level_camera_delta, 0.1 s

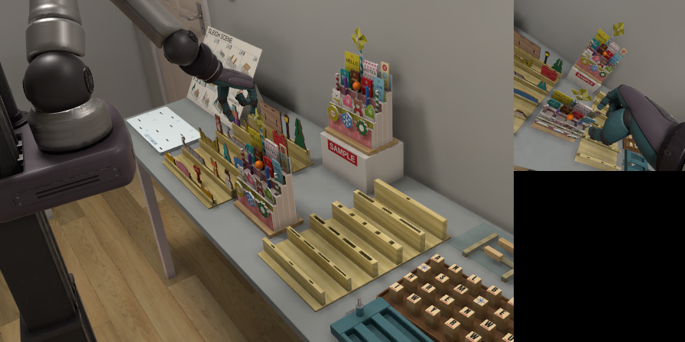R -112 589 1272, 3 100 2, 90 -4 44, 25, tips 15 19 125, 15 75 126, 6 44 74, -10 41 65, -22 40 59. Base. Camera 917, -7 51 86, 99 13 0

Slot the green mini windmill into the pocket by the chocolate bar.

R486512467500499499501t500500500i500500500m500500500r500499500l500499500 B500500500
